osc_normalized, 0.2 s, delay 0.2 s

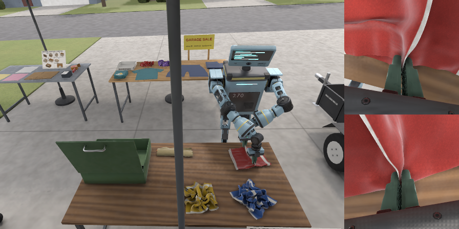R 585 2 42, 14 2 -99, -11 99 0, 3. L 402 -27 42, 3 0 -100, 12 -99 0, 4. Base. Camera 1730 -520 1265, -83 -6 -56, -4 100 -5

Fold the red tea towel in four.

[-0.003, -0.002, 0.150, 0.000, 0.000, 0.000, 0.99, -0.003, -0.002, 0.148, 0.000, 0.000, 0.000, 0.96, 0.000, 0.000, 0.000]
